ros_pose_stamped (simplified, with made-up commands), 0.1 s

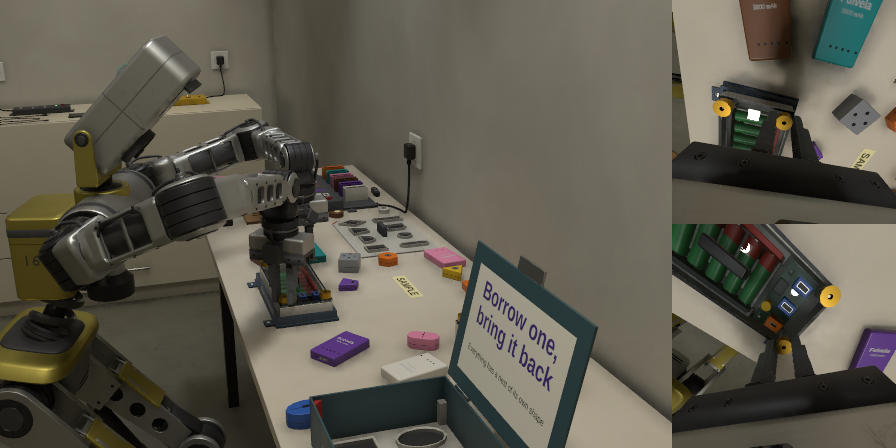R 384 -100 855, 0 0 -100, 92 -40 0, 20. L 407 121 856, 0 0 -100, 96 27 0, 21. Base. Camera 501 -1475 1430, -1 95 -30, 100 0 -3
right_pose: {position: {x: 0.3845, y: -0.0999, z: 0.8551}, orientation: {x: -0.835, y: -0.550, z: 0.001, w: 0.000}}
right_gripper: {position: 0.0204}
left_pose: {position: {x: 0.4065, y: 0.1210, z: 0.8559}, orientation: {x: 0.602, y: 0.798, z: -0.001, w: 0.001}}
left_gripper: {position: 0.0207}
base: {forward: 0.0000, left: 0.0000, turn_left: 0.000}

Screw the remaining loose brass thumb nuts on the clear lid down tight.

right_pose: {position: {x: 0.3845, y: -0.0989, z: 0.8552}, orientation: {x: -0.948, y: -0.319, z: 0.000, w: 0.000}}
right_gripper: {position: 0.0000}
left_pose: {position: {x: 0.4066, y: 0.1230, z: 0.8559}, orientation: {x: 0.788, y: 0.615, z: -0.001, w: 0.001}}
left_gripper: {position: 0.0003}
base: {forward: 0.0000, left: 0.0001, turn_left: 0.000}
